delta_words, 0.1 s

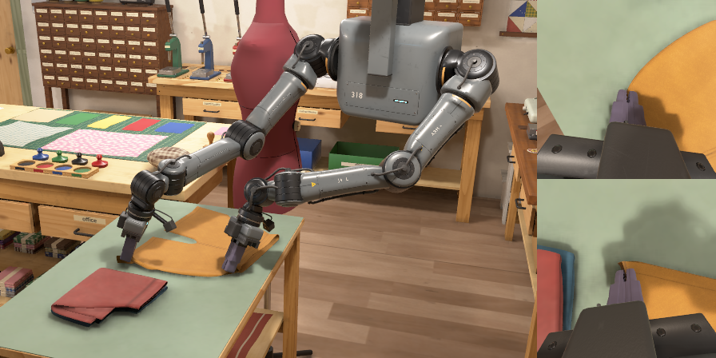R -370 770 1492, -33 94 1, 5 1 100, 2. L -94 772 1437, -38 88 -28, -59 1 81, 2. Base. Camera 795, 0 35 94, 100 -1 0

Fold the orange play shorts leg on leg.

R right 6 up 26 away 14 tipnear 1 close 2 L right 5 up 15 away 8 tipnear 1 close 2 B500500500
